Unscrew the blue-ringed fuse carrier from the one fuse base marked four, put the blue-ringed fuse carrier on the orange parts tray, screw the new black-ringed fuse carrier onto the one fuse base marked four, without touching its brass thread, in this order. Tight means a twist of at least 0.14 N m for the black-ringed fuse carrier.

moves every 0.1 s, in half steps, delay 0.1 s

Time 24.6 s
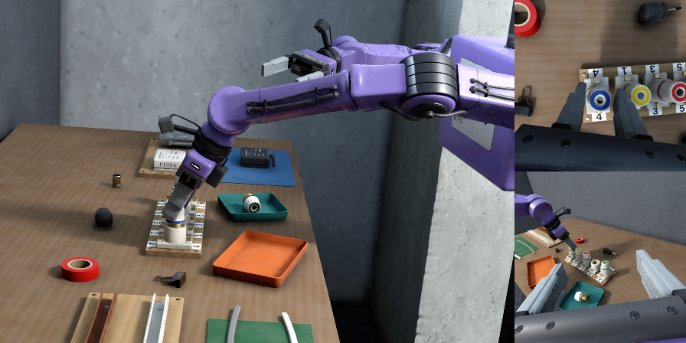C517 R522587712428516433431487571094e623586806 L475634618458590513531501595038e576562590

L502502503502600499500
L502502503502586499500
L504500505503558500500
L502500503501524502462
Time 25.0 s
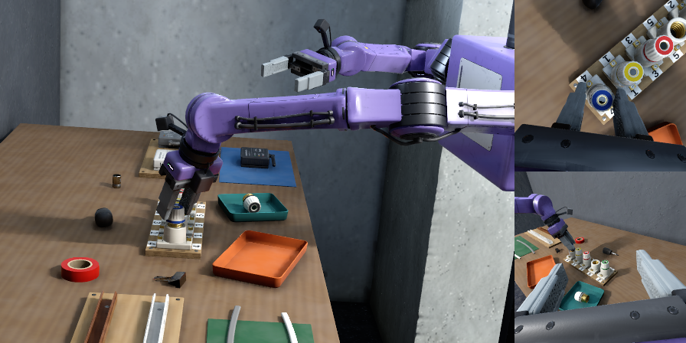C517 R522587713428516433431487571094e623586806 L476634619474590535581500559038e573575596

L500500500500480500500
L498500494498444501500
L497500492498420501500
L497500492500402500500
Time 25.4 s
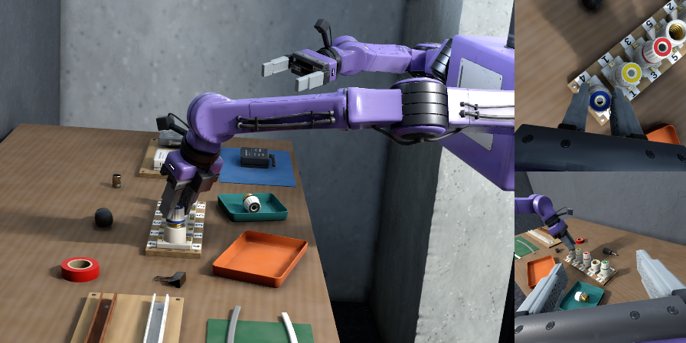C517 R523587713428516433431487571094e623586806 L476634619468590530570500572030e574573592

L497500492500390500500
L498500491500382500500
L501500492500378500500e492448565
L501500492500376500500
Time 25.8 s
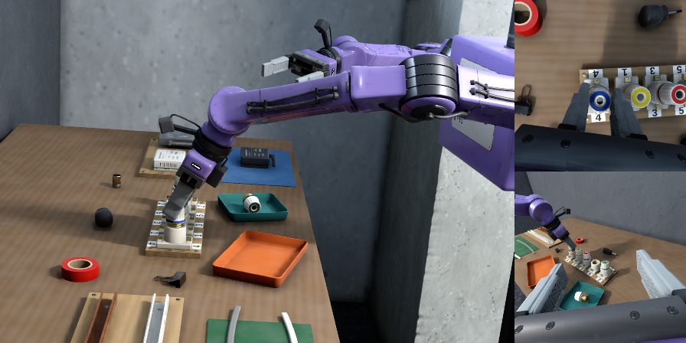C517 R522587713428516433431487571094e623586806 L475634618456590505511500599030e576563590

L502500493500376500500
L502500493500388500500
L504500495501402502500
L502498496500418503500
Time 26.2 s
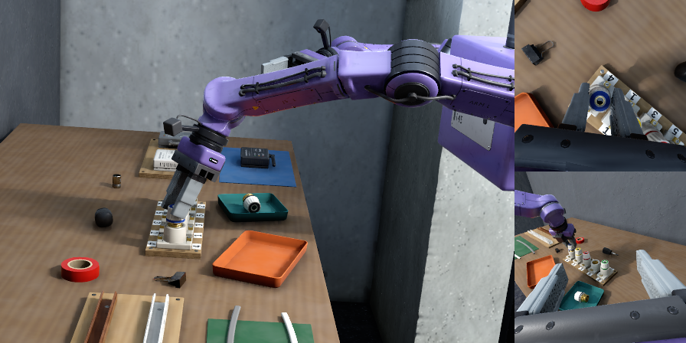C517 R522587713428516433431487571094e623586806 L476633617467590472438501578030e572563610

L502498499500444503500
L500498500500478503510
L497500500501520502508
L498500501501554502500
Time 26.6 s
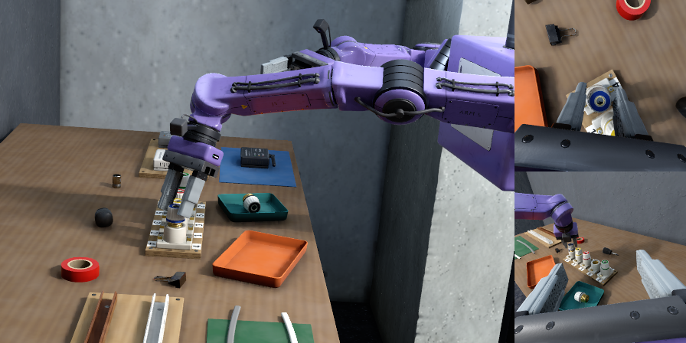C517 R522587713428516433431487571094e623586806 L476633616473590465421501562040e572571618

L498502501502578499500
L499500506502598499500
L498500507502612499500
L499498508503622500500
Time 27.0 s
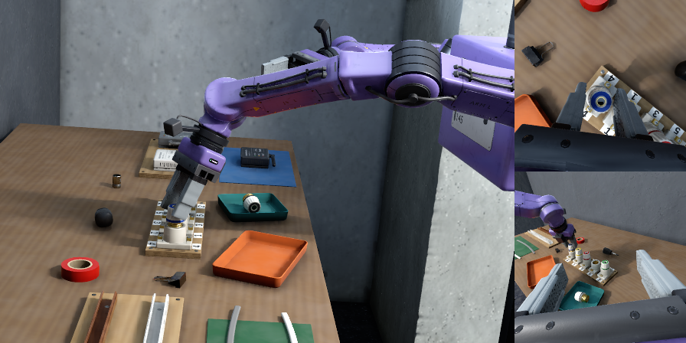C517 R522587713428516433431487571094e623586806 L475634617461590481458501591038e573561605

L500500507503626500500
L499500506502624499500
L501502504500620500500
L501500504503610500500
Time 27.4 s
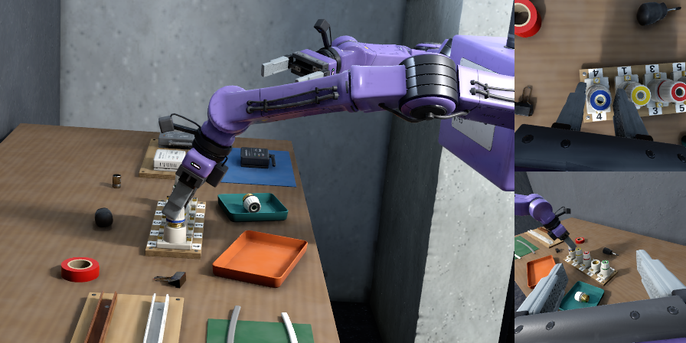C517 R522587712428516433431487571094e623586806 L475633618459590513531501595038e576562590

L504500505503598500500
L502500503503586500500
L502502503500560500500
L501502502500526500462
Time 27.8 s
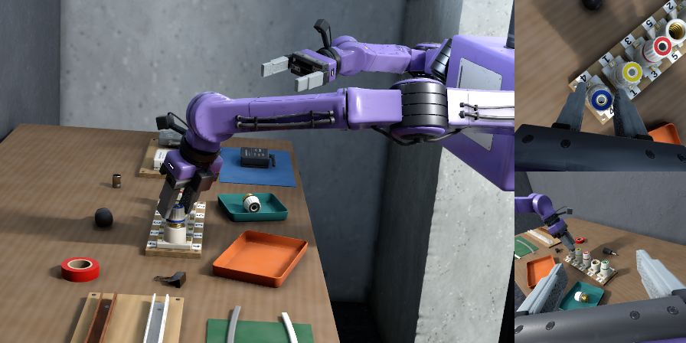C517 R522587712428516433431487571094e623586806 L476633619473590534578500562038e574572592

L500500500498480501500
L500498497500444500500
L497498492498418501500e522442437
L497498492500402500500e518436468
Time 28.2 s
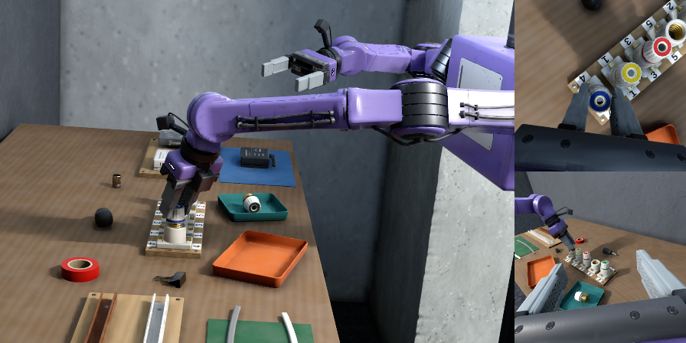C517 R522587712428516433431487571094e623586806 L476633619467590528565500576030e575570590

L498498491500390500500e508432501
L498498491500380500500
L501498492500376500500
L501498492500376500500
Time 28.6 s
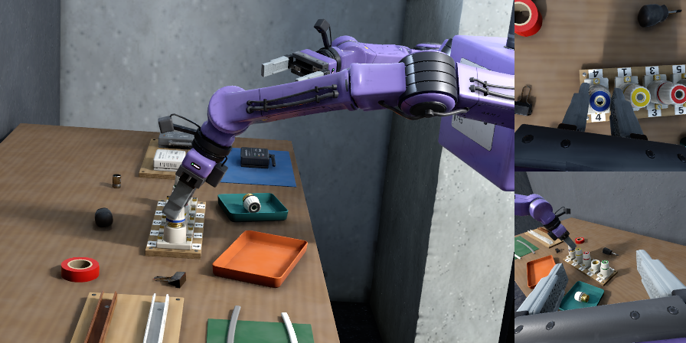C517 R522587713428516433431487571094e623586806 L475633618457590505511500599030e576562590

L502498493498378501500
L502498493498388501500
L502498493500400503500
L502498496500416503500
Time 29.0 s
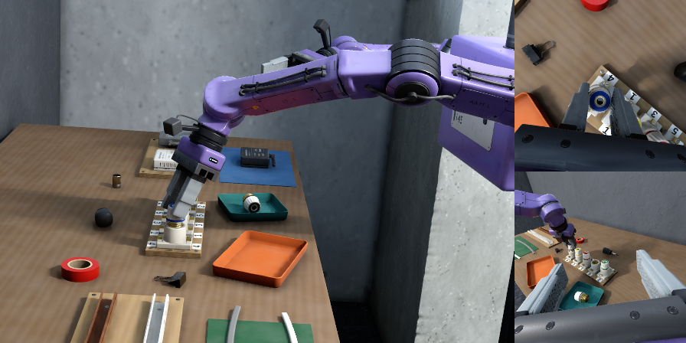C517 R522587713428516433431487571094e623586806 L475633617465590474443501582030e573560606

L502498499500446503500
hold
hold
L500498500501500502500
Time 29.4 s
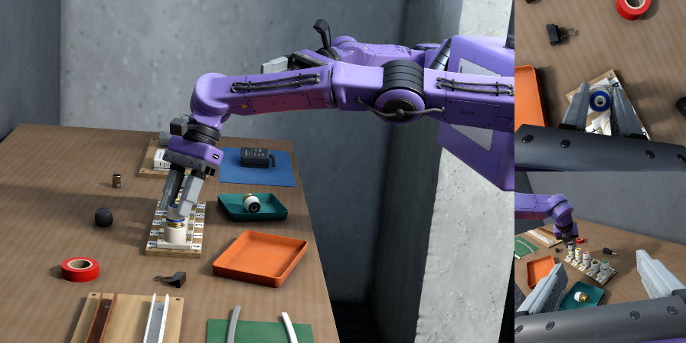C517 R522587712428516433431487571094e623586806 L476633616474590465420501561030e572571618

hold
hold
L497498500500528500510
L498500501500558500508
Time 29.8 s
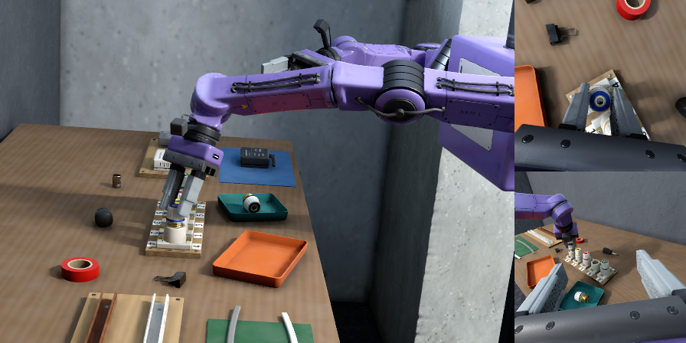C517 R522587713428516433431487571094e623586806 L476633616473590465421500561033e572571618

L500500503500584500500
L501500504503600500500
L499500506502614499500
L498500507502622499500
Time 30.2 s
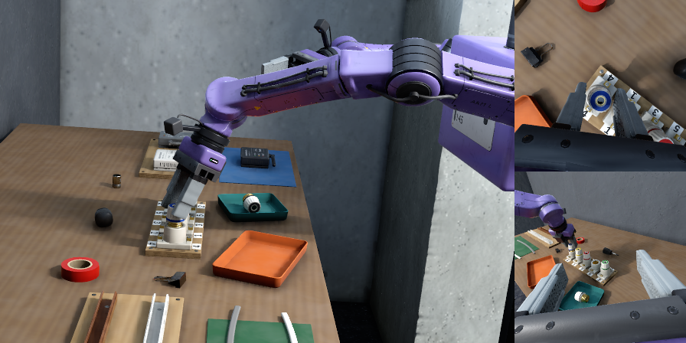C517 R522587713428516433431487571094e623586806 L476633617459590485468501595038e574559600

L499500508502626499500
L499500506503624500500
L502500503503620500500
L502502503501610502500
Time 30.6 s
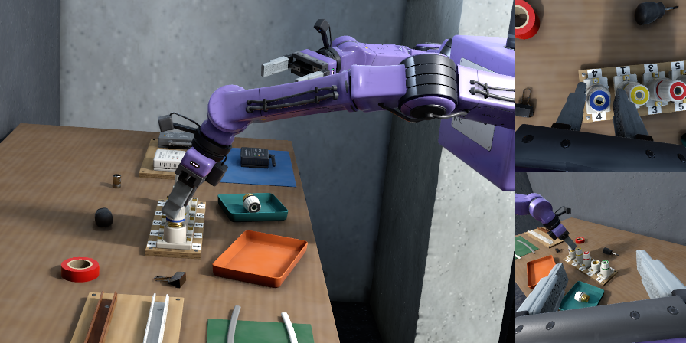C517 R522587712428516433431487571094e623586806 L475633619459590514533501594038e576562590

L502502503500598500500
L502502503500582500500
L502500503502554499500
L501500502502520499462
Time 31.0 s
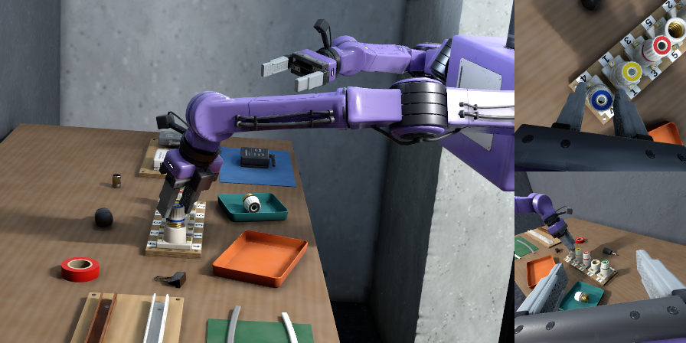C517 R522587712428516433431487571094e623586806 L476633619473590534579501561038e574572592

L500500500500476500500
L498500497498442501500
L497500492500418503500e519440440
L497500492500400500500
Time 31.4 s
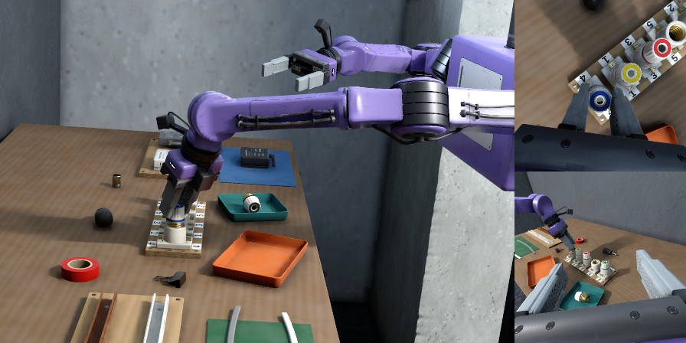C517 R523587713428516433431487571094e623586806 L476633619468590530569500572030e574572592

L498500491500388500500
L500500493500380500500
L500500493500378500500
L501500492500376500500
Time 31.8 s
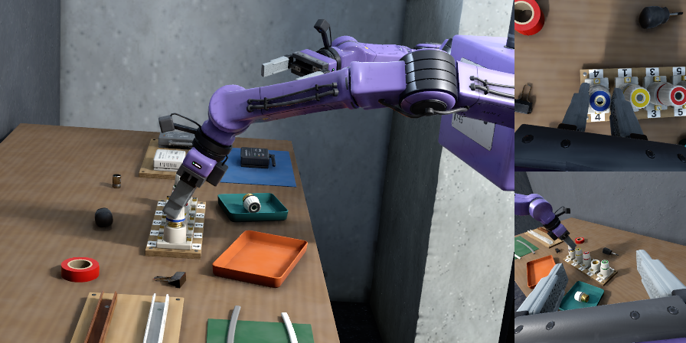C517 R522587713428516433431487571094e623586806 L475633618456590504509500600030e576561591

L502498493500378500500
L502498493501388502500
L504498495500402503500
L502498496500420503500
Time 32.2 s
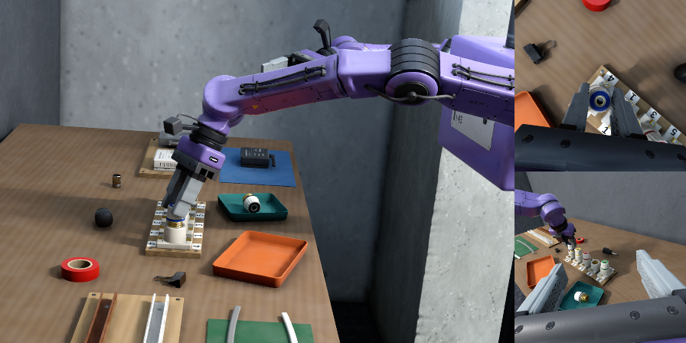C517 R522587713428516433431487571094e623586806 L476633617467590472436501577030e572563610

L502498499500448503500
L500498500501484502510
L497500500501530502508
L498500501500562500500
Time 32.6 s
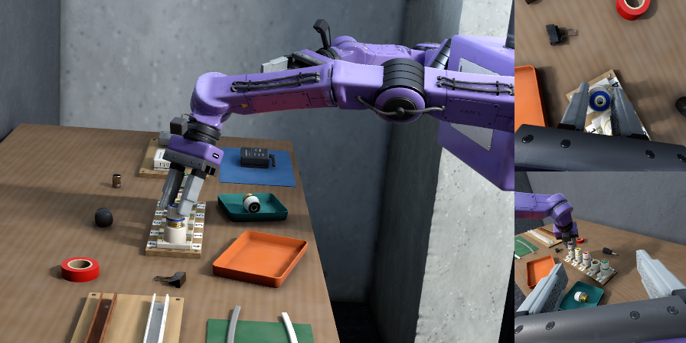C517 R522587713428516433431487571094e623586806 L476633617472590466424501565040e572569616

L498500504500586500500
L498500507502604499500
L498500507503616500500e522470400
L500500507503624500500
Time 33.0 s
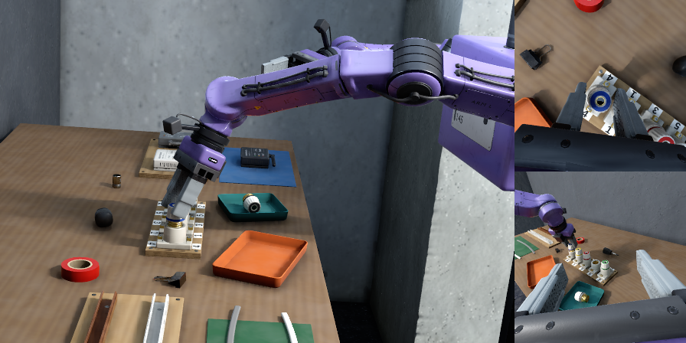C517 R522587713428516433431487571094e623586806 L475633617460590483463501593038e574560604

L500498507503624500500
L502500506500624500500
L501500504500618500500
L501502504503610500500
